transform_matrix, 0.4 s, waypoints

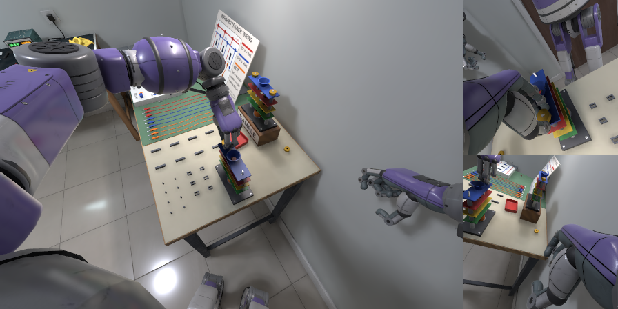R 328 -248 202, -7 16 -98, 91 42 0, 30, tips 16 16 107, 16 78 108, 6 44 74, -10 40 66. L 437 135 167, 0 -1 -100, 68 73 -1, 16, tips 14 -30 124, 25 -61 126, 6 -59 125, -10 -42 57. Base. Camera 94 19 605, 56 16 -82, 27 -96 0
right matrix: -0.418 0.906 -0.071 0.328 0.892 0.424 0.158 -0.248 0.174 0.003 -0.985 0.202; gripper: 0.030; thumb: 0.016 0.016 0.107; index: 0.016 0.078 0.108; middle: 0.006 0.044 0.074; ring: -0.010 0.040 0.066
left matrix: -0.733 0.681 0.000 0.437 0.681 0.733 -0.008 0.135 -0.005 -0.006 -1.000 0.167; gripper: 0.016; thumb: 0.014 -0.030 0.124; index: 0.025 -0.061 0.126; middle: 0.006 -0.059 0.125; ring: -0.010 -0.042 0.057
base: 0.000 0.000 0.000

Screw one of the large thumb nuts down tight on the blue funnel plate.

right matrix: -0.418 0.906 -0.071 0.327 0.892 0.424 0.159 -0.247 0.174 0.004 -0.985 0.202; thumb: 0.015 0.016 0.107
left matrix: -0.095 0.995 0.000 0.436 0.995 0.095 0.000 0.137 0.000 0.000 -1.000 0.168; gripper: 0.001; thumb: 0.016 -0.041 0.121; index: 0.022 -0.049 0.122; middle: 0.006 -0.052 0.122
